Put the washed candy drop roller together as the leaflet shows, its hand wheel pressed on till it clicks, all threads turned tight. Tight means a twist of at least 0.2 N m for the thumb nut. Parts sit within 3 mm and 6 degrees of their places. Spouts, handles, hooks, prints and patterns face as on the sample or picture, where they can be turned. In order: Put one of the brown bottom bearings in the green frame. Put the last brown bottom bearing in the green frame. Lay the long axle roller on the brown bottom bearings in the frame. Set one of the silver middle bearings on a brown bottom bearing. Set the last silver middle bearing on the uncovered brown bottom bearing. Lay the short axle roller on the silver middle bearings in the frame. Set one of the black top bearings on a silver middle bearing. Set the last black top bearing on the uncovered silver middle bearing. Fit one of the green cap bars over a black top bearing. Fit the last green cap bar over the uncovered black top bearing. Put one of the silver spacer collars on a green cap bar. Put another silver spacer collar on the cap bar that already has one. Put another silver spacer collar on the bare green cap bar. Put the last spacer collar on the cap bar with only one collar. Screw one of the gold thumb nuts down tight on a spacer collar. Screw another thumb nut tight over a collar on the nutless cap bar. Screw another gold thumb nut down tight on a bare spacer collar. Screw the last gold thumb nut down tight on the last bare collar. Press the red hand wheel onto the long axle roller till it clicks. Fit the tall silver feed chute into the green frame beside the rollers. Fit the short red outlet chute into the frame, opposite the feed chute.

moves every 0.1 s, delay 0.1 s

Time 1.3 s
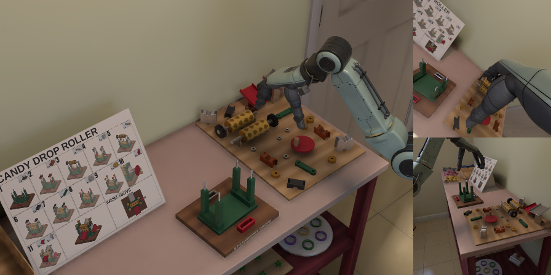C541 R546764585500600500425500566115t519487648i527625649m505626650r484626645e628768547

hold
R500502501500498500500t500503501i500496501m500496500r500496500
R500506503500495500500t500507501i500493501m500493500r500493500
R500512506501491500500t500510501i500491500m500490500r500490500
R500518509501486500500t500511500i500491500m500490500r500490500
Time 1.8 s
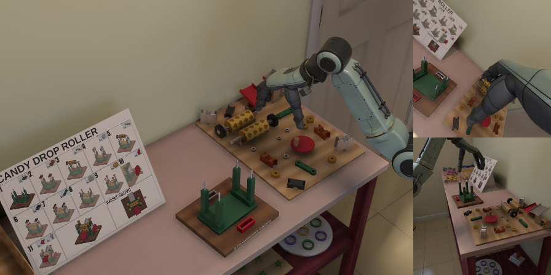C541 R546767586500600501420500560104t520494649i527617650m505619650r484619645e630769548

R499523510501482499500t500510500i500490500m500489500r500490500
R499525512501480499500t500510500i500490500m500489500r500490500
R500526512501480500500t500510500i500489500m500489500r500489500
R500526512502480500500t500511500i500490500m500489500r500489500
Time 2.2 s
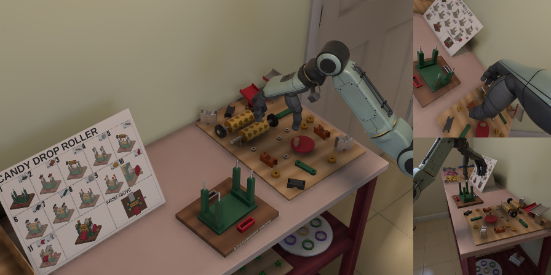C541 R546778591501600503406500534078t520507649i527604650m505605650r484605645e636772552

R500526512502480500500t500511500i500489500m500489500r500489500
R500526512501480500500t500510500i500489500m500489500r500489500
R500526512501480501500t500509500i500489500m500489500r500489500
R499527512502480501500t500509500i500490500m500490500r500489500
